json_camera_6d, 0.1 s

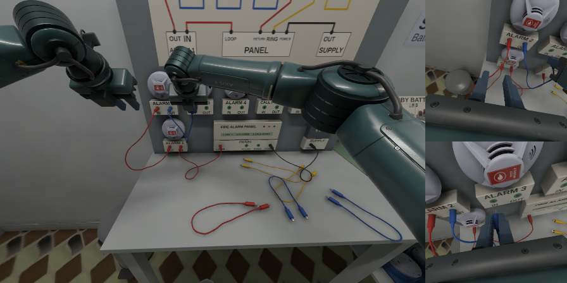R -73 -116 530, -2 25 97, 100 -1 3, 11. L -236 -102 415, -3 24 97, 100 -2 3, 28. Base. Head -2 31. Camera 427, 0 -85 -52
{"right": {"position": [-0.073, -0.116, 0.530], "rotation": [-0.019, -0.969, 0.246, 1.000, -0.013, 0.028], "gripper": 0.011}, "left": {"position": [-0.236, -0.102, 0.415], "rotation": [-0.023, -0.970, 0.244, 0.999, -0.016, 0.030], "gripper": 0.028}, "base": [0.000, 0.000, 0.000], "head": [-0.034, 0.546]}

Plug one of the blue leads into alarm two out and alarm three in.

{"right": {"position": [-0.073, -0.121, 0.537], "rotation": [-0.019, -0.969, 0.246, 1.000, -0.013, 0.027], "gripper": 0.000}, "left": {"position": [-0.236, -0.102, 0.415], "rotation": [-0.023, -0.970, 0.244, 0.999, -0.016, 0.030], "gripper": 0.028}, "base": [0.000, 0.000, 0.000], "head": [-0.034, 0.546]}
